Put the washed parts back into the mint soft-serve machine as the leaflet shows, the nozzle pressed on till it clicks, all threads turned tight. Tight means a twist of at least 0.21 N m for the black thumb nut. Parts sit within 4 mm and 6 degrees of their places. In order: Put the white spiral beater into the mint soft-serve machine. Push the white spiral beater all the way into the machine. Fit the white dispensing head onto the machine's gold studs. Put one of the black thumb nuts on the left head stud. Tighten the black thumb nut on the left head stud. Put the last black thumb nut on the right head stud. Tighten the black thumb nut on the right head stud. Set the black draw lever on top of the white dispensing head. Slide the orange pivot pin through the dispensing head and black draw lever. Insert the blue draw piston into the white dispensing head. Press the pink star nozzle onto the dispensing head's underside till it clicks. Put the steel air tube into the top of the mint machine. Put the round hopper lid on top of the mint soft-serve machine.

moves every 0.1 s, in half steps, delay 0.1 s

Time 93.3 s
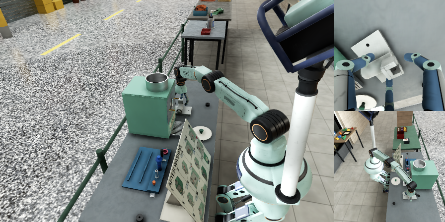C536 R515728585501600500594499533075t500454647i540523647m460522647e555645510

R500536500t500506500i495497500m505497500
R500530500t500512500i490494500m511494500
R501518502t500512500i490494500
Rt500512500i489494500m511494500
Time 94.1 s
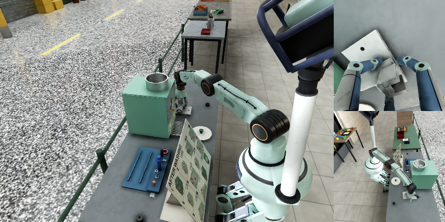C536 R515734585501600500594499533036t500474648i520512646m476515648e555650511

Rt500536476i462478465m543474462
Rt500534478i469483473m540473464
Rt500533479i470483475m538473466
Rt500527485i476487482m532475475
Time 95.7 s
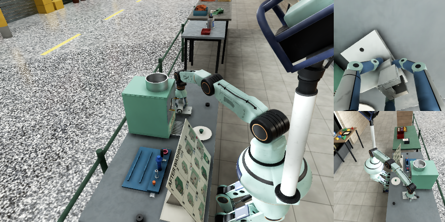C536 R516734585501600500594499533028t500475645i513507642m479515646e555649511

R500494500
R502480499
R502462499
R500450500t500529484i476489483m531471473
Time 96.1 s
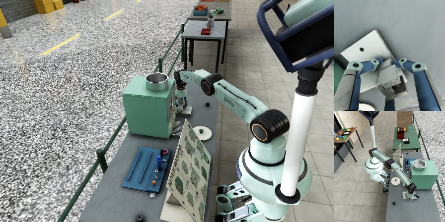C536 R516732585501600500594499533028t500475645i513507642m479514646e555646510

R503442501498498501500t500532480i472487478m535470468
R515438505496488509500t500535477i469485474m538468463
R529438511495478519500t500537475i468484471m540468459
R544448511496470528500i468484472
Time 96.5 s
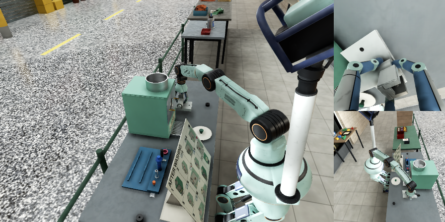C536 R517720585496600498592504538027t500476645i513507642m478514646e559636511

R551454507497464534500m540468460
R547462498499462538500
R542468489503464540500
R535472477506466538500
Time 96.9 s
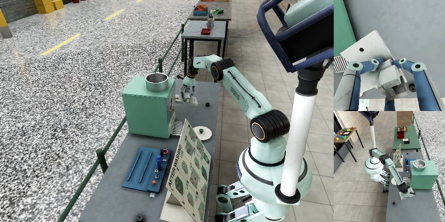C536 R526711586471595493575527561027t500476645i513507642m478514646e570622511

R529472467507466540500
R522474459510466541500
R519476454513468541500
R516476449516472539500t500536476i469485473m539467460
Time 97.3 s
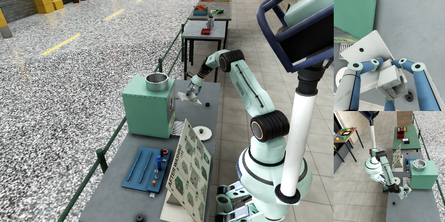C536 R531706578445583490546540579027t500476645i512507642m478514646e578611509

R514476445519474540500
R510478443523476540500
R508478439526480540500
R507478438530484538500
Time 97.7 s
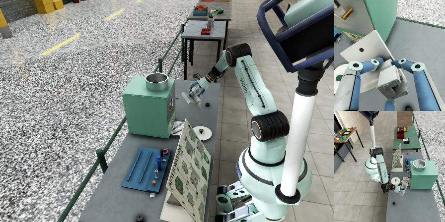C536 R533700566424564490519536591027t500476645i512507642m478514646e583604505

R506478436531486537500
R502476432535488535500
R497476432536492534500i470486474
R494476427541498534500
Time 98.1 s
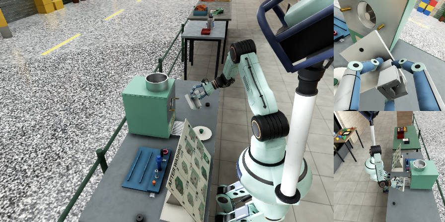C536 R533695552409542497503514599027t500476645i512507642m478514646e585598502

R491476426543502530500
R490474424547504528500
R488472421548506527500
R483472424547510521500i470486475m540467459
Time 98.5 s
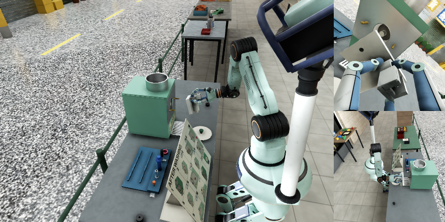C536 R531689536402519511507481598027t500476645i512507642m477514646e583596499

R476472428547512516500
R462478448538510513500
R451484468528506509500
R452492489514502504500i471487476m540467459
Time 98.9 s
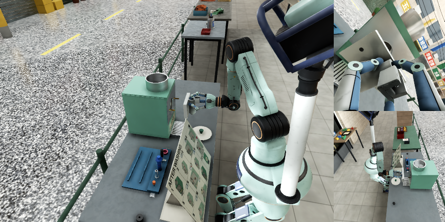C536 R524683523403502523519454587027t500476645i511507642m477513646e574596496

R460496503
R477498504
hold
hold
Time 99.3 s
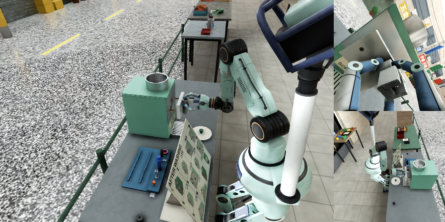C536 R517682523403501523520451585027t500476645i511507642m476513646e570597495

hold
Ri473486477
hold
R501500502
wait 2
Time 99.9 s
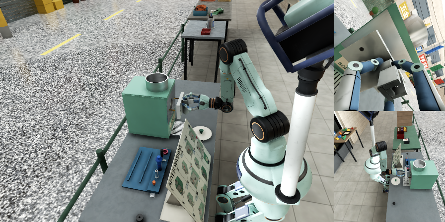C536 R517682523403501523520451585027t500476645i511507642m476513646e571597495

hold
R494496497508502505500
R486494496514502508500
R488498495t499536476i474487478
R496498498504500502500
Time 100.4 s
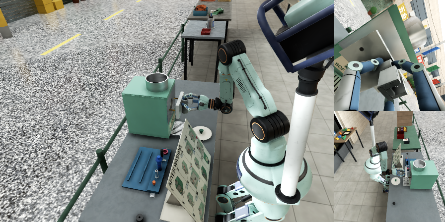C536 R515682523403496524522446581027t500476645i511507642m476513646e568599496

hold
hold
hold
hold
R498496501
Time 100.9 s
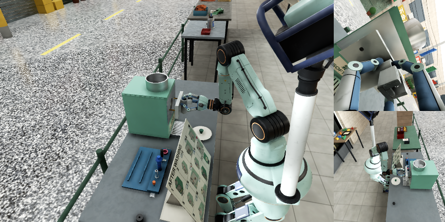C536 R515682523403495524523446581027t500476645i511507642m476513646e568599496

R495496503
R490498503t499536476i475487479
R488498503
R489498502
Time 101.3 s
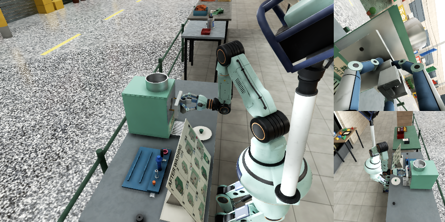C536 R514681523403495524523446581027t500476645i511507642m476513646e567599495

R489498502
R489498502
R488498503
R489498502t499536476i476487480m541468458
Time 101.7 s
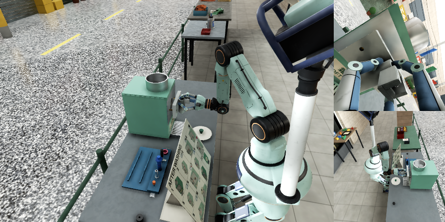C536 R511681524403496524523446581027t500476645i511507642m476513646e566599494

R489498502
R489498502
R488498503
R489498504
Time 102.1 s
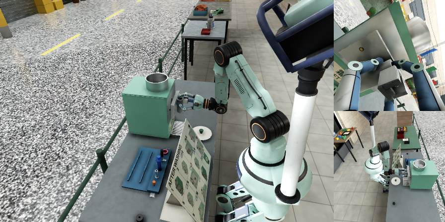C536 R508681525403496524523446581027t500476645i511507642m476513645e564599494

R490498503
R489498502
R489498502t499536476i477487481
R489498502t499536476
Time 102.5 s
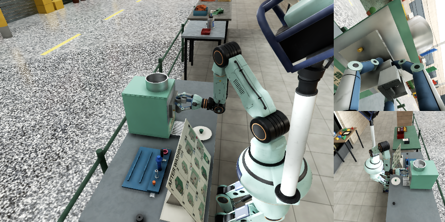C536 R506681525403496524523446581027t500476645i511507642m476513645e563599493

R494498501t499536476
R500498500t499536477i477487482
Rt499536477
Rt499536476
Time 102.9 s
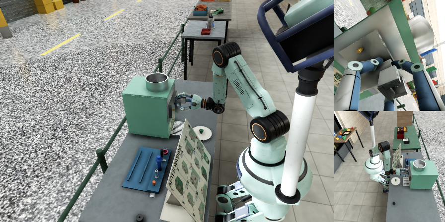C536 R506681525403495524523446581027t500475645i511507642m477512645e563599493

Rt499536476i478487482
Rt499536476
Rt499536476
R500500500500500500500t499529484i483490488m537475470
R502500499t500510496i494496497m513489494
R503498498t500499500i501501500m499500500
Rt500497500i503502500m497501500
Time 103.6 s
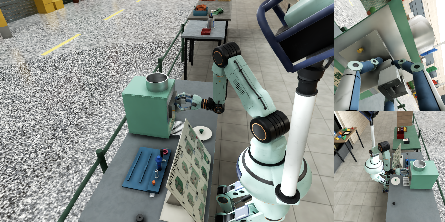C536 R506682525403496524523446581028t500474645i511507642m476513646e563599493

Rt500496500i505503500m496502500
R500500500t500486500i519510503m490507500
Rt500484501i519510504m489508500
Rt500488501i517509504m491506501
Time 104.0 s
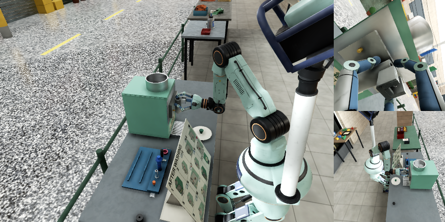C536 R506681525403495524523446581053t500462646i524514644m467518646e563599493

Rt500494501m497502500
Ri505503501m501500500
Rt500503500i499499500m504498500
Rt500512498i488493497m514492497
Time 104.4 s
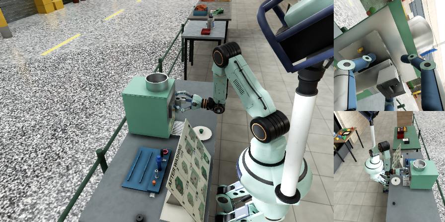C536 R506681525403495524523446581065t500457647i533519646m465520646e563599493

Rt500521495i477486491m524486492
Rt500500501i504502500m498501500
Rt500493502i511507503
Rt500488503m486508503
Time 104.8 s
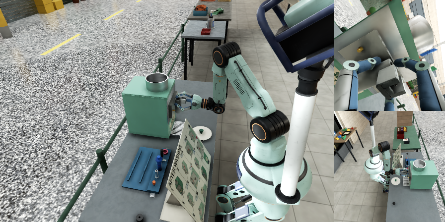C536 R506681525403495524523446581050t500465646i527515645m471517645e563599493

Rt500494501m493504502
Rt500496500m498501500
hold
Ri501500500
hold
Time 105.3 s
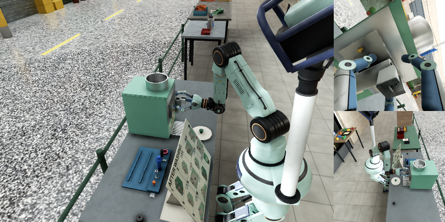C536 R506681525403496524523446581065t500458647i534520647m465520646e563599493

Rt500501500
hold
R511500498
R528502493t500501500
R544502488t500501500
R556502488
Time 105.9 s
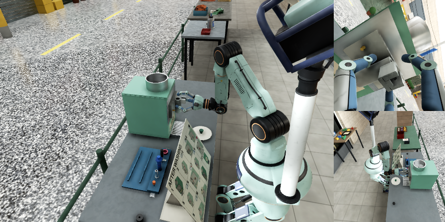C536 R512682524403496524523446581064t500459647i535520647m465520646e566599495

R561504485t500505500i495497500m504498501
R560504483t500505500
R548514467492490502500t500505500m504498500
R526528438478476506500t500505500i496498500m505497500
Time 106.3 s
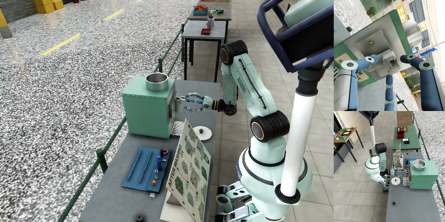C536 R524683519403495522521448583055t500464647i530517647m469518647e574600500

R490538420464462505500t500511497i487492496m513492496
R448544412454450504500t500503500i498499500m503498500
R416542413450444502500t500513496i483490494m516491494
R398536414447442496500t500496502i505503502m496503502
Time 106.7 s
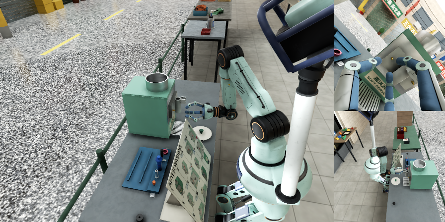C536 R515692500401494490491478597038t500472646i523513645m477513645e566610503

R399524416447444492500t500496501
R403512411445446486500m491505503
R409500405447448480500
R416488401448452475500
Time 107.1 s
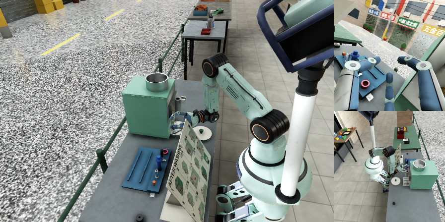C536 R497695482410492457457514589046t500468646i527515647m473516647e553614497

R423478392455454471500
R433472386470456469500
R441470379492456470500
R447474378515456475500
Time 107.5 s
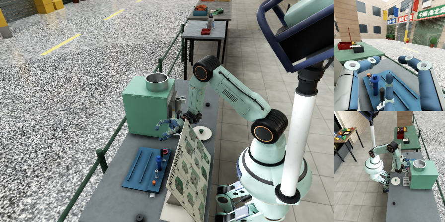C536 R480690454431497428436549559048t500468647i528516647m472516647e538609479

R455480376536456483500
R460488373550454491500
R467498380556452500500
R473508391556448509500
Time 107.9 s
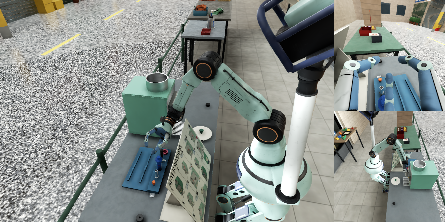C536 R473689426461529413420537548048t500468647i528516647m472516647e537597459

R477514402554446517500
R481518413550444522500
R483520424546444524500
R483520429546444526500
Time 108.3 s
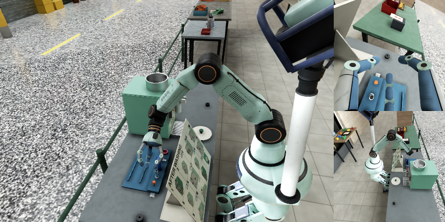C536 R469693407490558419402509519048t500468647i528516647m472516647e534595445

R484520433545442529500
R485520439542442531500
R484522442540442532500
R484522445539442530500
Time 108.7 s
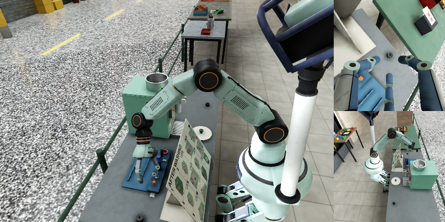C536 R466699394505581441404487474048t500468647i528516647m472516647e532596433

R485522446537440532500
R483524447537438532500
R484526449536440530500
R485530446534438531500
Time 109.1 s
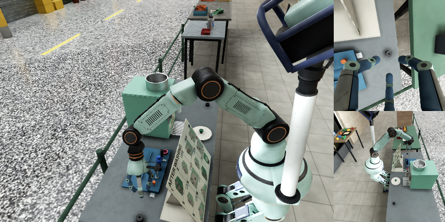C536 R462705384506595469431481430048t500468647i528516647m472516647e530599420

R487534450533438529500
R489536453532440527500
R490546459528448523500
R493558469521460516500
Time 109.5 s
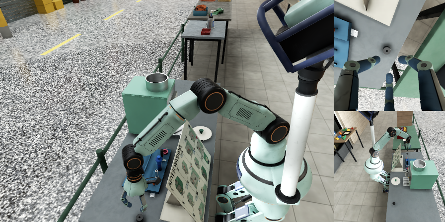C536 R459713374495600492473491404048t500468647i528516647m472516647e529604408

R497560483512476509500
R500552496
R500536500
R501516502
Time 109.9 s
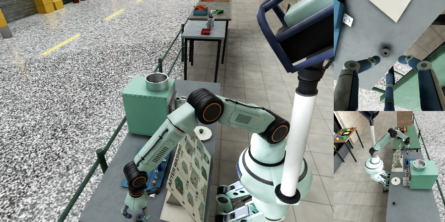C536 R458724372492600496484495401048t500468647i528516647m472516647e526610404

hold
hold
hold
R500510504
R502522511
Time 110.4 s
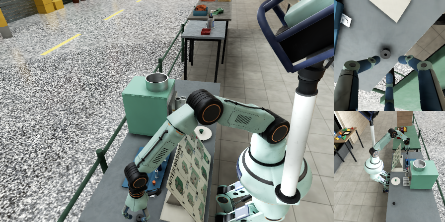C536 R458725372492600496483495402048t500468647i528516647m472516647e526610404

R502532515
R502536515
R502536511
R502534503t500506500i494497500m505497500
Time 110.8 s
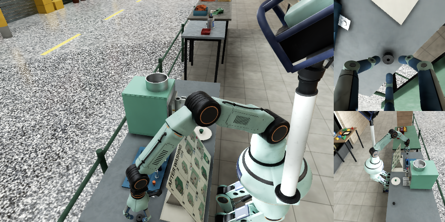C536 R459732375492600496483495402048t500468647i528516647m472516647e523613405

R500528500t500512500i489494500m511494500
R500520500t500512500i489494500m511494500
R500510500t500504500i497498499m503498499
Rt500504498i493496497m506496497
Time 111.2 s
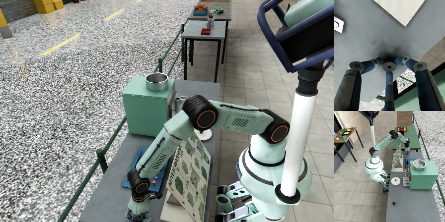C536 R459737376492600496483495402029t500478647i519511647m480512647e522616405

Rt500508496i487493494m512493494
Rt500513494i483490491m517490491
Rm516491492
Ri485491492
